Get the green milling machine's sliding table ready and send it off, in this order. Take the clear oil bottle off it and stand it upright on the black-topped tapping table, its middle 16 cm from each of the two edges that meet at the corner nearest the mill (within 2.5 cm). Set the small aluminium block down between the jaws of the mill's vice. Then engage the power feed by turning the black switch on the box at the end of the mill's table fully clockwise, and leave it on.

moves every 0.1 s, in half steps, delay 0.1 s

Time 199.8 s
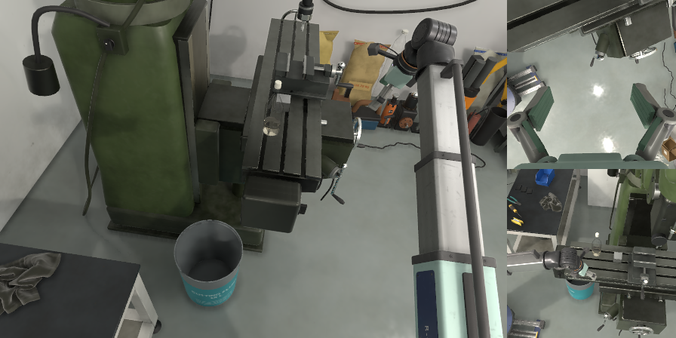C549 R602642446484594529544480588096e610597406

hold
R492502500502502502500
R478506500504506506500
R454514499508510512500
R428522497510516520500
R406528496514522526500
R392530496515524532500
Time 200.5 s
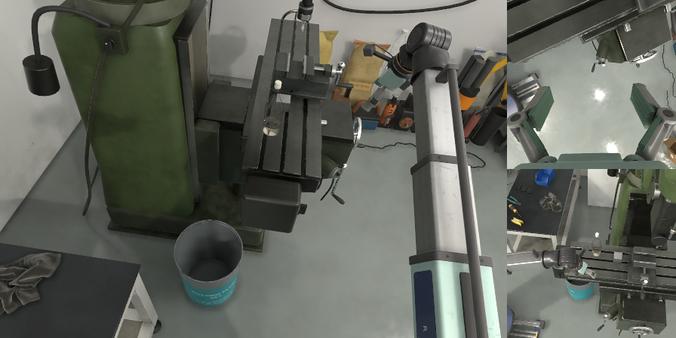C549 R597644446480592533549480585096e606600403

R386532496517526534500
R384532496519528534500
R384532494519528534500
R384532494519528534500
R384532496519528534500
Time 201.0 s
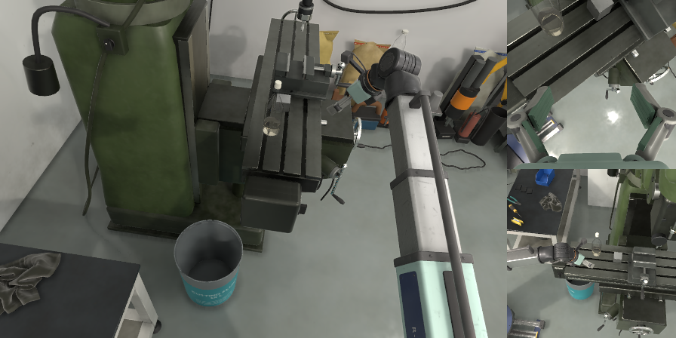C549 R574650445468582548567484572096e593611394

R384532496517528534500
R384534500517528534500
R386536502517526534500
R396538510515522530500
R410538516514518524500
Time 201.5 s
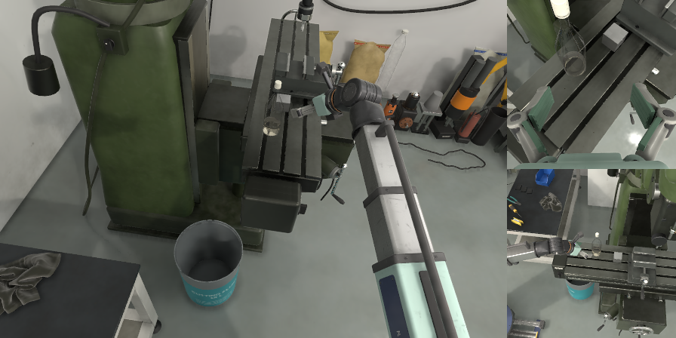C549 R551657445462566564583494556096e576625384

R434534523510512516500
R456528523
R474520518
hold
hold
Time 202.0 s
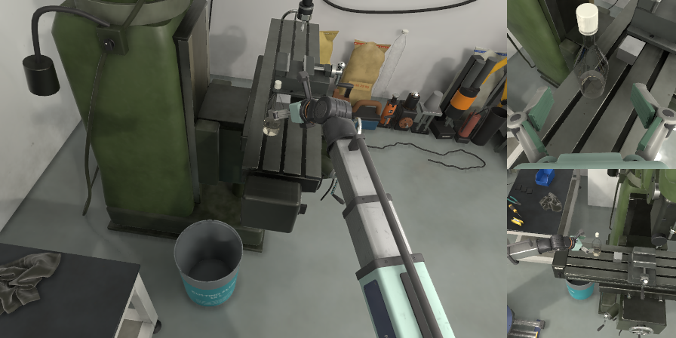C549 R538664449460558572587500548096e565635384

R498502502
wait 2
R498502502
R494510512500502500500
R488522526
R477534542
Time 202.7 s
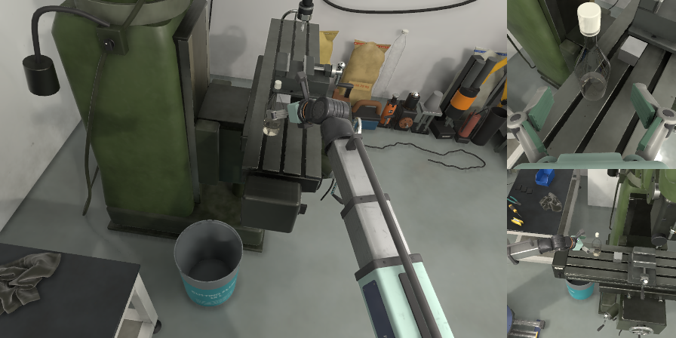C549 R537665449460557572587500548096e565636384

R471544554
R471544554
R473542550
R479532538
R486522528
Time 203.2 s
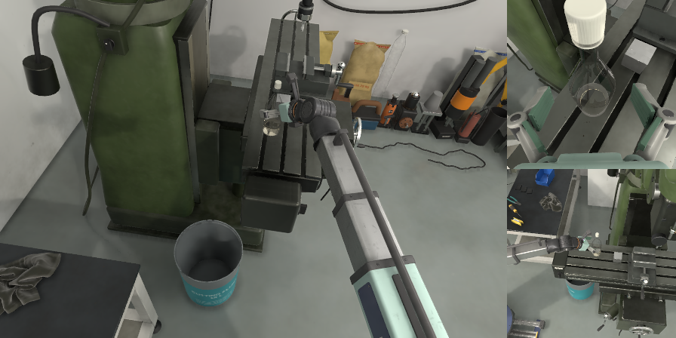C549 R532672459461557572588500548096e560642393

R492514516
hold
hold
hold
hold
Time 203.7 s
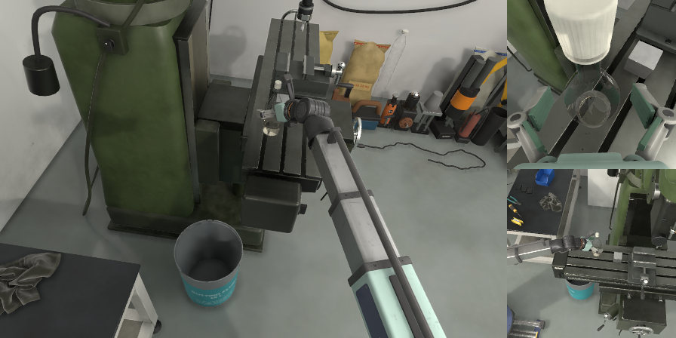C549 R530675462461557572588500548096e558645397

R500500500500500500460
hold
hold
hold
hold
R500502502500500500496
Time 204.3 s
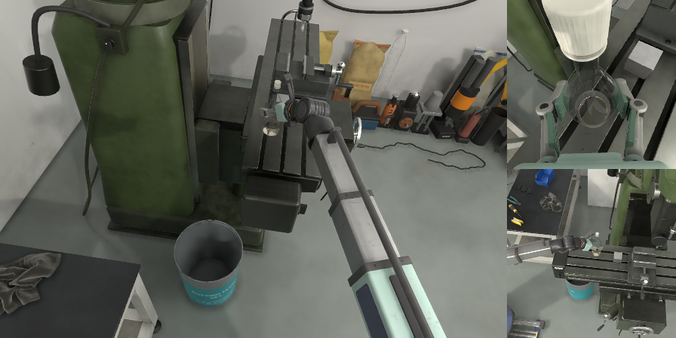C549 R530675462461557572588500548058e558645397

hold
hold
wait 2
R500482500
R496462498
R480434484500498500500
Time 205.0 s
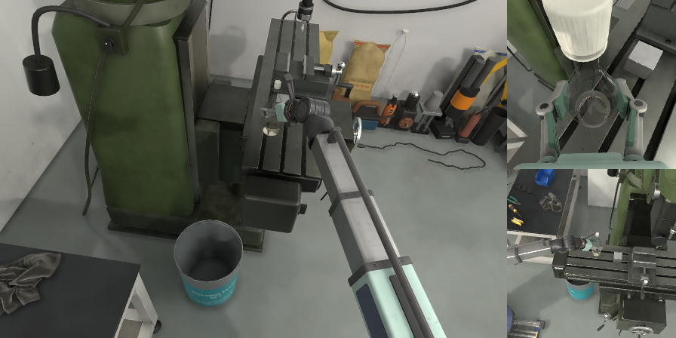C549 R530675462461558572588500548058e558645397

R459420467500494500500
R431432443500490500500
R405458424500486502500
R392482412500482502500
R384498406500480500500
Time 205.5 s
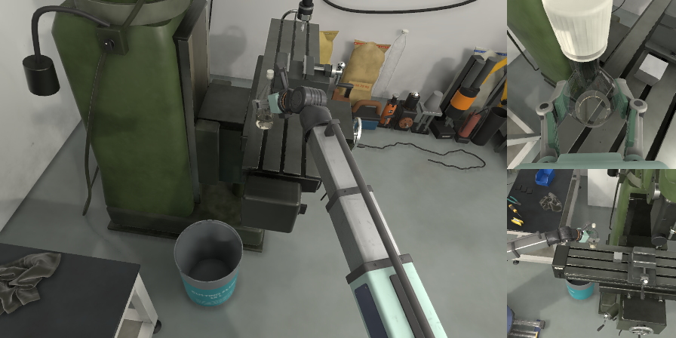C549 R521663455458558570586500551058e552634391

R384502404500480500500
R382504404500480500500
R382506404500482502500
R382508404500482502500
R382514404500482500500
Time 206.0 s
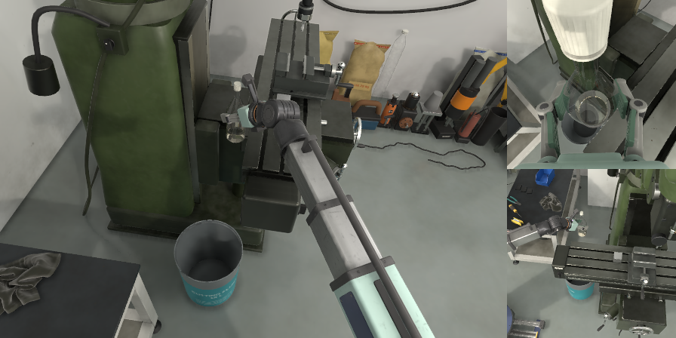C549 R498663436449557564578500562058e536634377

R384520406500480500500
R384528406500480500500
R386534408500480500500
R388540408500482500500
R388544408500482500500
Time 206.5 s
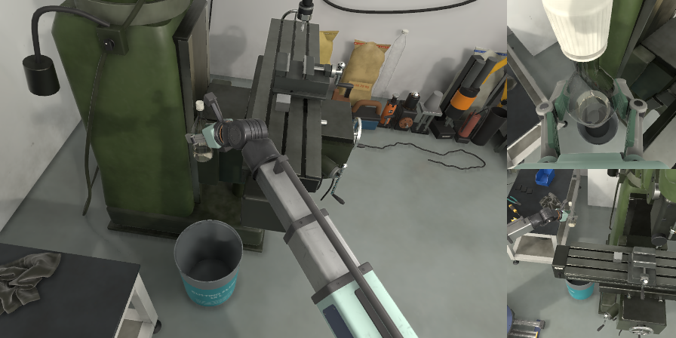C549 R474667418441557557570500572058e520638364

R392552410500482500500
R392560410500482500500
R395566414500484500500
R397572414500484500500
R399576416500484500500
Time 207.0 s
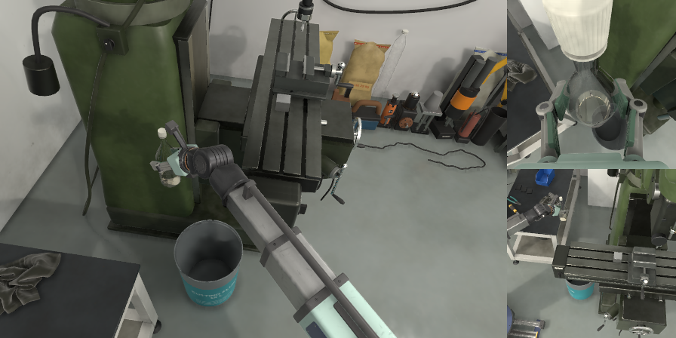C549 R452678400435557550561500579058e505647352

R401580418498484500500
R401580418498484500500
R401582418498484500500
R401580418500484500500
R403582420500484500500
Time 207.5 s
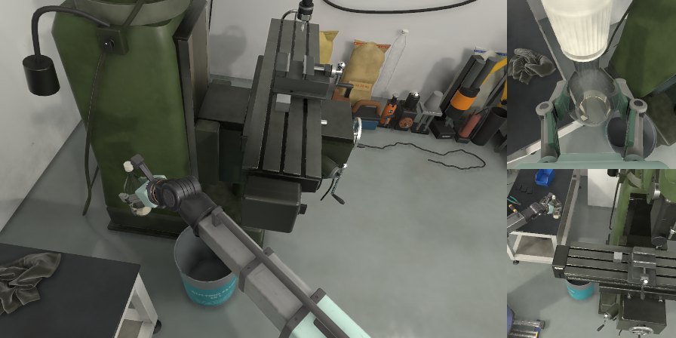C549 R432694383430557543552500585058e490661342

R403582420500484500500
R403580420500484500500
R403582418500484500500
R401580418500484500500
R401582418500484500500
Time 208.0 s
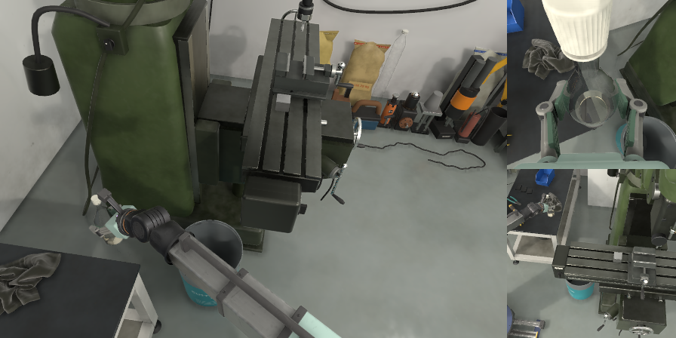C549 R413710368426557535543500590058e474675332

R401582418498484500500
R403582418498484500500
R403584420500484500500
R407588422500484500500
R413596428500486500500
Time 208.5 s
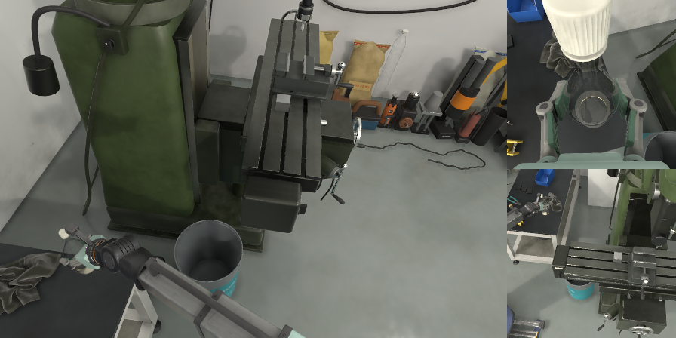C549 R393727351423557527533500595058e458689323

R427608439500488500500
R443616451500490500500
R463612467
R478602482
R490580490
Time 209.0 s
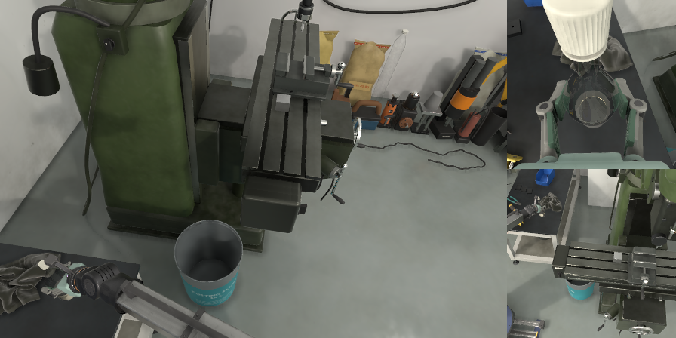C549 R379748340421557521525500597058e445708317

R498558496
R500534498
hold
hold
hold
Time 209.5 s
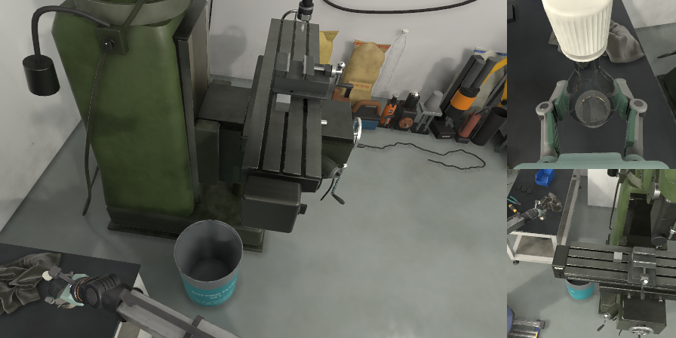C549 R377760338420557520524500597058e444719316

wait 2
R502504500
R502510500
R500514500
R500514500
R500514500
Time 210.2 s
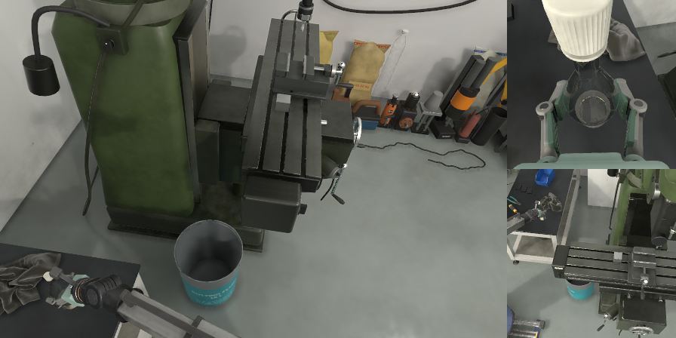C549 R377761338421557520524500597058e444720316

R500514500
R500514500
R500514502
R500514500
R500514500
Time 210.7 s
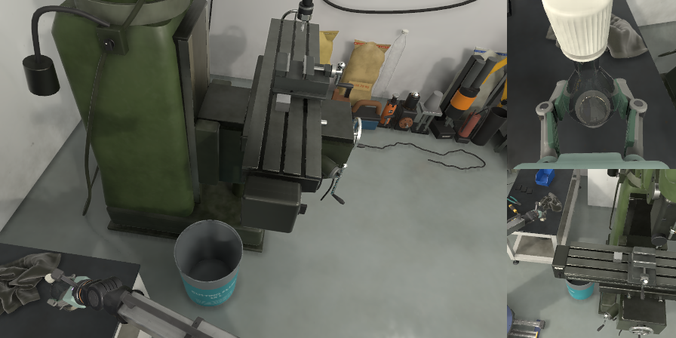C549 R377764338421557520524500597058e443723316

R500516500
R500500500
hold
hold
hold
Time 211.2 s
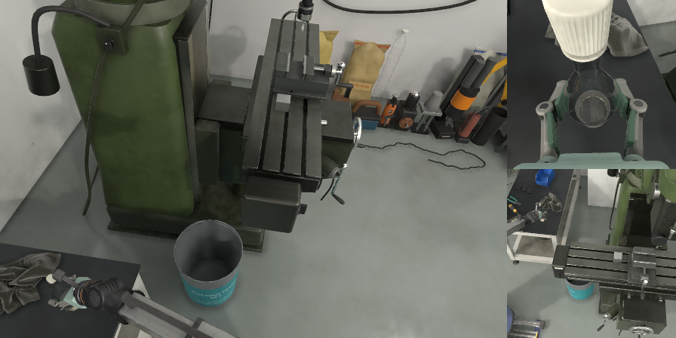C549 R377765339420557520525500597058e444724316

hold
hold
R500500500500500500517
hold
hold
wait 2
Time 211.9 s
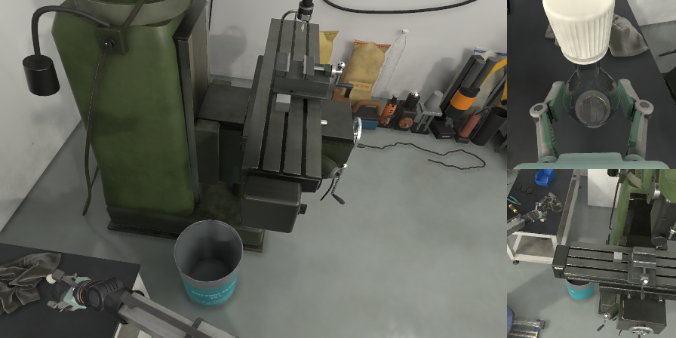C549 R377765339421557520524500597075e443724316

hold
hold
R502498500500498500521
R514488496
R530474493
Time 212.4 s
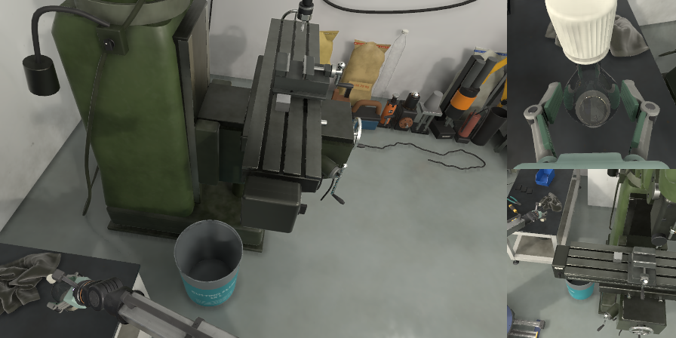C549 R378765339420557520524500597075e443724316

R556452485
R578432481
R596416484
R604408494
R602404518
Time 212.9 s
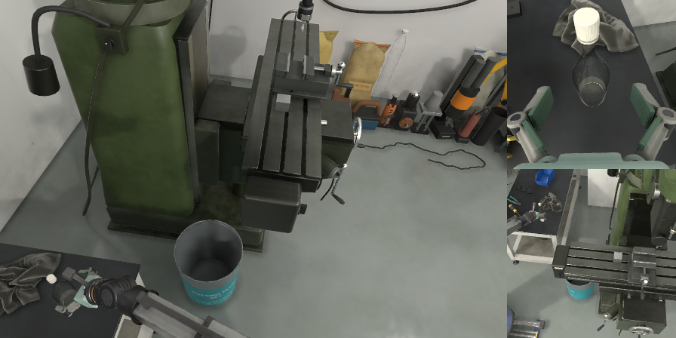C549 R391754336420557519524500597096e455715314

R595400542
R589402560498498498500
R585402571
R583402575500496498500
R581402577
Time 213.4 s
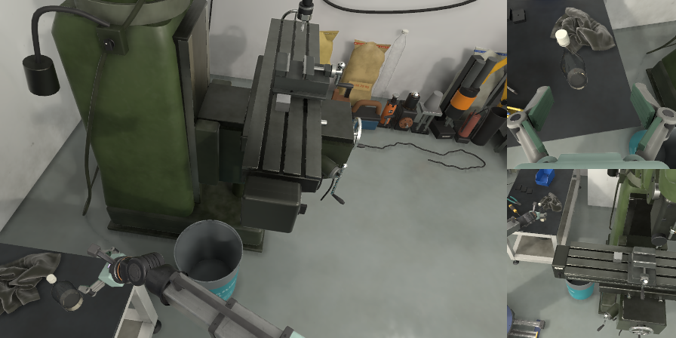C549 R409734345421558518523500597096e473697320

R583402579500498498500
R583402579500498498500
R583402579500498498500
R581402579500496498500
R581402579
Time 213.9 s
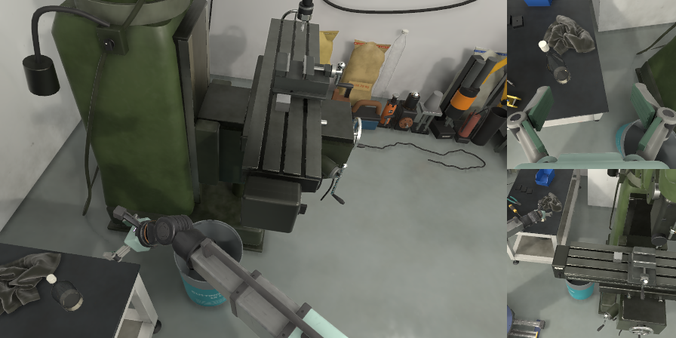C549 R426714361421559517521500598096e488679333

R583404579
R583404579500498500500
R583404579500498498500
R585408579
R589412582500498498500
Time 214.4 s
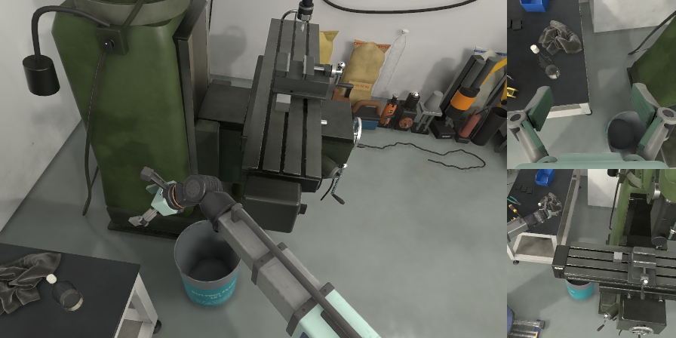C549 R442695377421560515519500598096e502662347

R593418584500496498500
R597422586
R600430588
R604436588500498498500
R608444588
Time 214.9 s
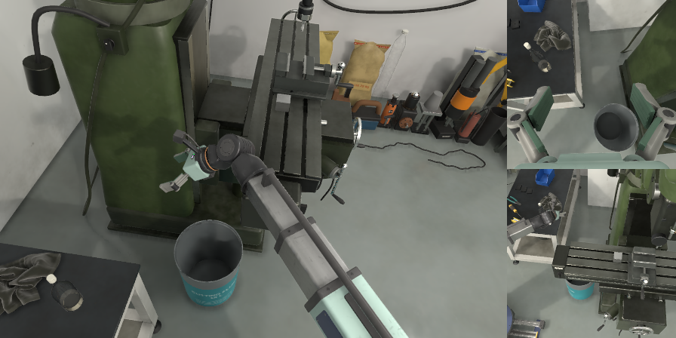C549 R461679394422561514517500599096e517648363

R610452590500498498500
R612460590498498498500
R614466590500496498500
R616476590
R618482588
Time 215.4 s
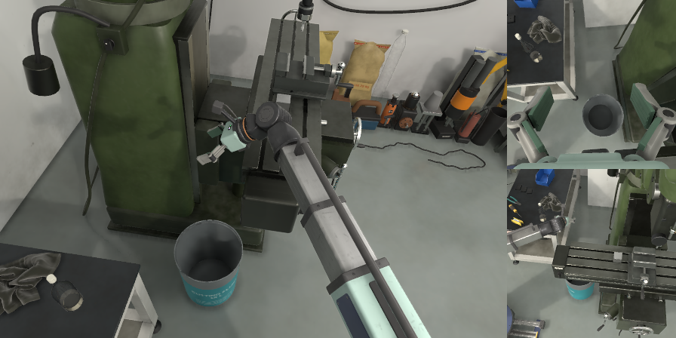C549 R483670411422562512515500599096e535639380

R620488588500498498500
R622492588
R622494588498498498500
R622496588
R622498588500496498500
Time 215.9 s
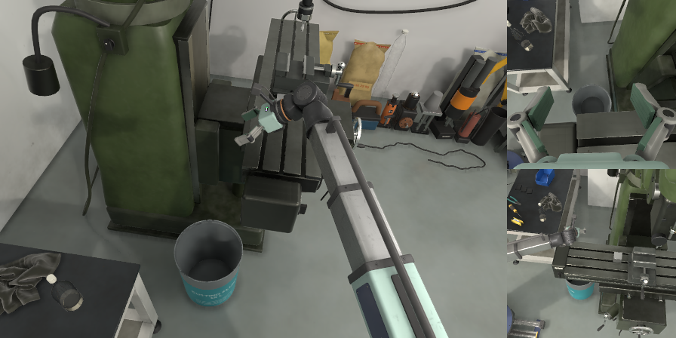C549 R508668429423563510514500599096e555636397

R622498588
R620496588
R620496588500498498500
R619496586
R617498584500498498500
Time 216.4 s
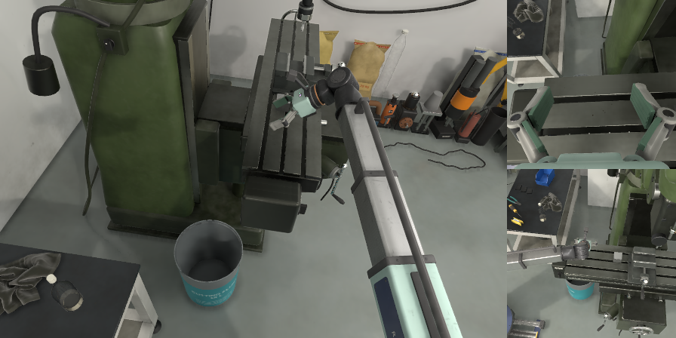C549 R532667447423563509512500599096e576635415

R605498576500498498500
R589498564
R567498549
R547500535
R528500520
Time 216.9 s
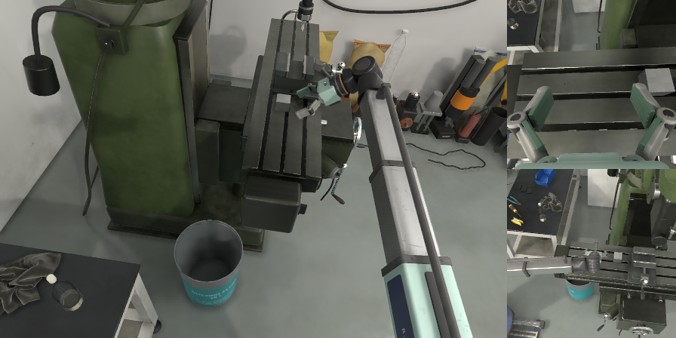C549 R550667460424564508510500599096e593634430

hold
hold
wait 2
B504500500
R500500500 B516500500
B532500500
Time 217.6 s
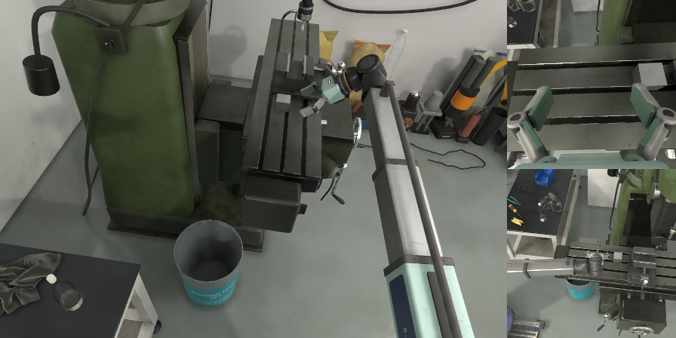C549 R553666463424564508511500599096e596634435

B546500500
R500504504498498500500 B552500501
B551500501
B543500500
R500498498 B529500500
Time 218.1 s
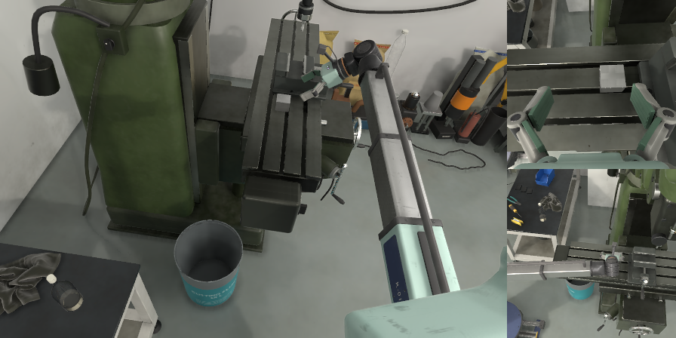C549 R555667485424564507510500599096e598634456

B512500500
hold
hold
hold
hold
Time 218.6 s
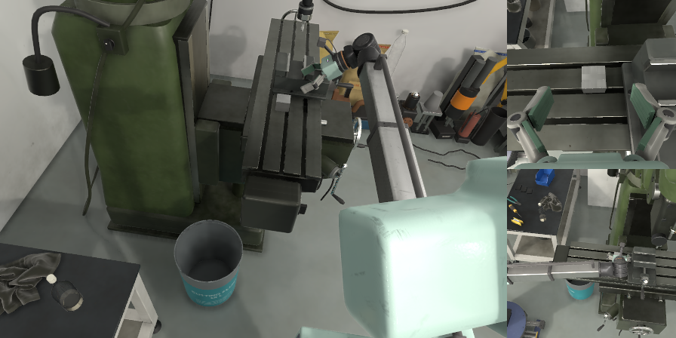C549 R556667492424564507510501600096e599633464

hold
R492512502500500500474
R482530504
R466554505
R454574505
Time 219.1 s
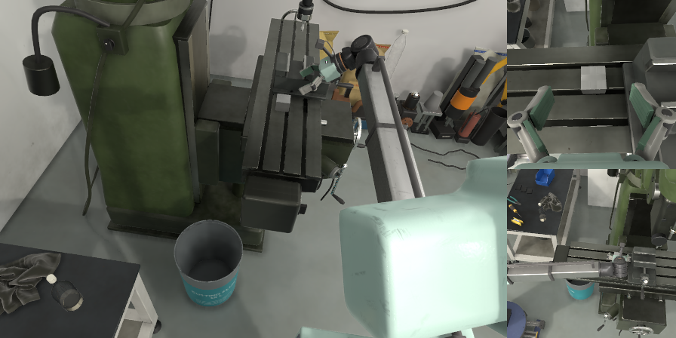C549 R554669493424564507510501600088e598635464

R450584507
R450584507
R454576507
R460564505
R470550503502502500500
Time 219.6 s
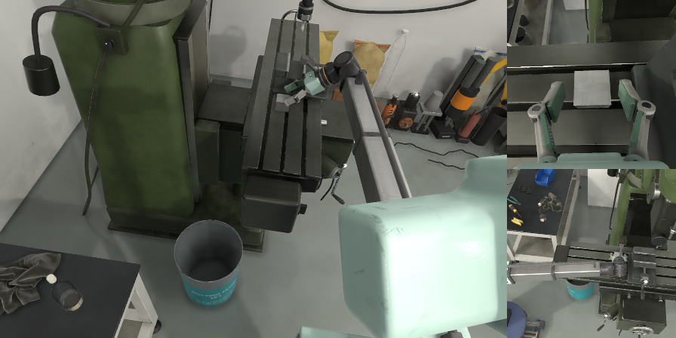C549 R545685494424564507510501600070e590648465

R480534502
R488520502
hold
hold
hold
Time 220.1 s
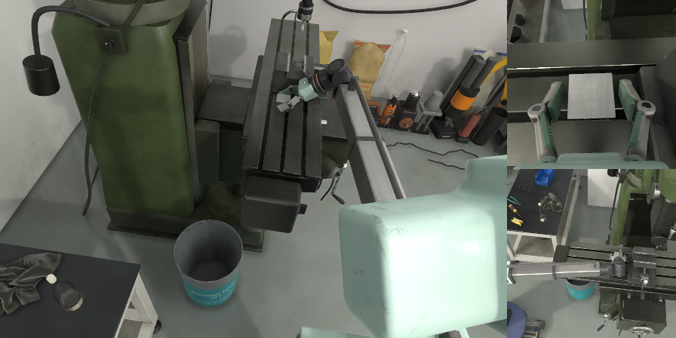C549 R541691495424564508510500599070e586655465

hold
R500500500500500500469
hold
hold
hold
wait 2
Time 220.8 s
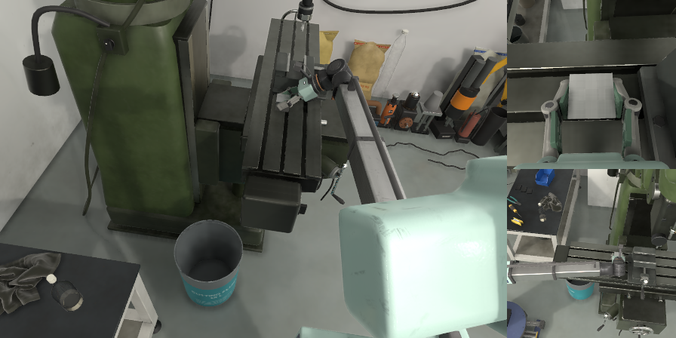C549 R541691495424564508510500599049e586655465

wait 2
R500486502
R502468506
R504436512
R508410516
R512390528
R515384542
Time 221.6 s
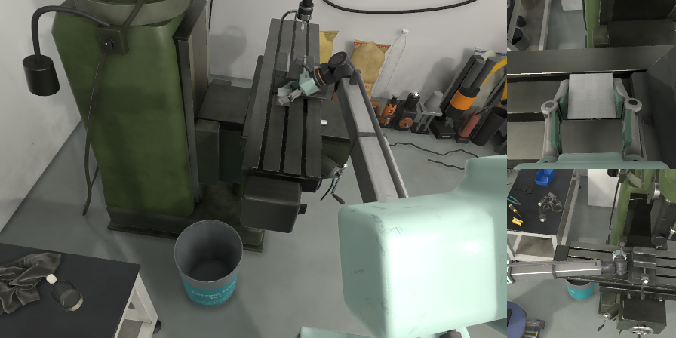C549 R542683496424564508510500599049e586648466

R523396566500498500500
R530416589
R538448605
R540476609
R536494599
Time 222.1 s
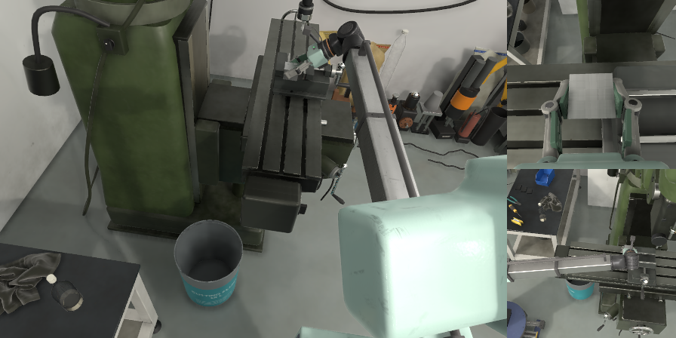C549 R546664509424564507510500600049e590631480

R531502585
R523504562
R517504544
hold
R506500512
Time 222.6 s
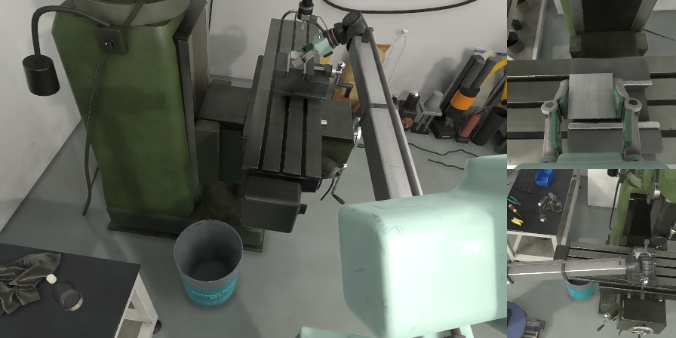C549 R552664525424564507509500600049e596631496

hold
hold
hold
hold
R500502500
R500506500
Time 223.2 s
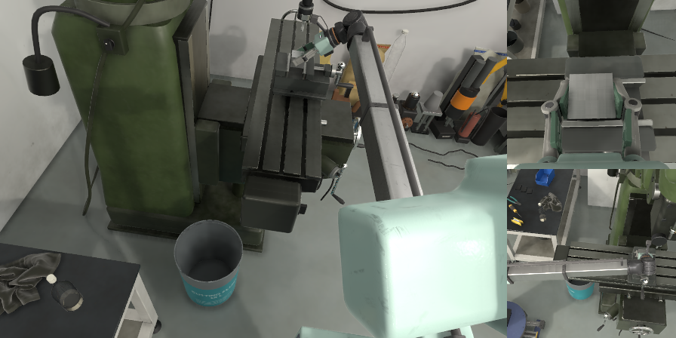C549 R553664527424564508510500600049e596631498

R500510500
R500512498
R500512498
R500514498
R500514500
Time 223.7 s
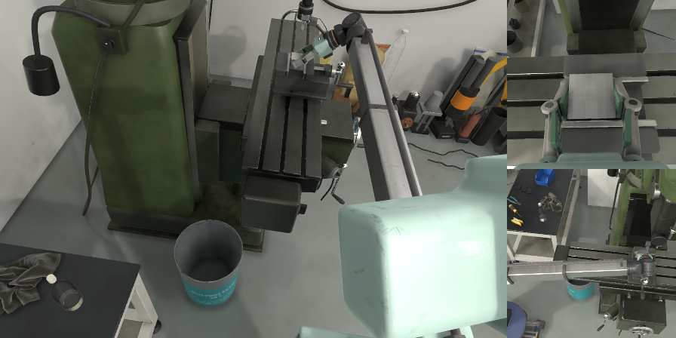C549 R553667527424564508510500600049e596633498

R500514500
R500514500
R500514500
R500514500
R502514500
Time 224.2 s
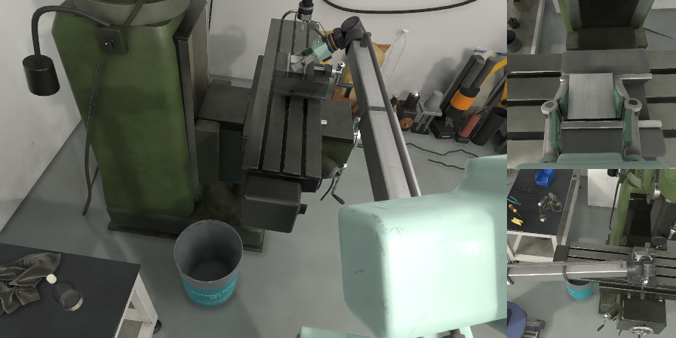C549 R553670527424564508510500600049e596636498

R502514498
R502514498
R500514498
R500514500
R500514500
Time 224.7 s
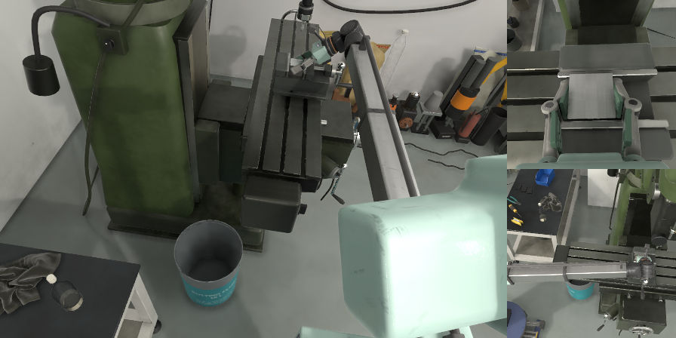C549 R553673527423564508510500600049e596639498

R500498500
hold
hold
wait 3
R500498500500500500514
R500500498
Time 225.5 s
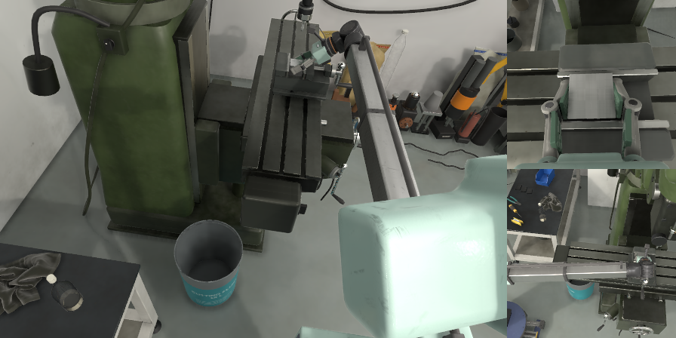C549 R553673527424564508510500600049e596639498

hold
hold
hold
hold
hold
R514488500
